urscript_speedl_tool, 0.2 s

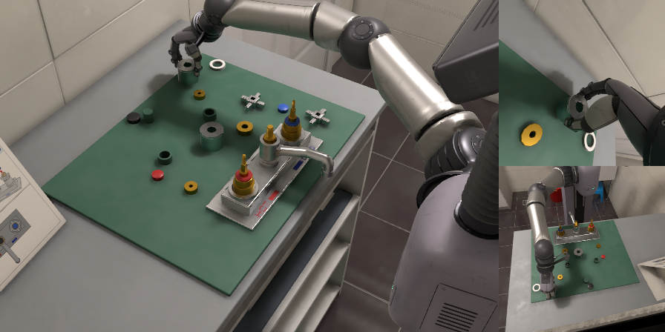R -126 773 1073, 0 100 0, -74 0 67, 40, tips 13 12 104, 20 65 105, 5 65 105, -9 34 55. Camera 815, 1 71 70, 100 -1 0

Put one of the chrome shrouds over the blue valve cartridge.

speedl(in_tool([0.000, 0.002, -0.010, 0.00, 0.00, 0.00]), a=5)
rq_move(177)
set_thumb([0.001, 0.034, -0.009])
set_index([-0.004, -0.018, -0.003])
set_middle([0.000, -0.016, -0.003])
set_ring([0.000, 0.000, -0.005])
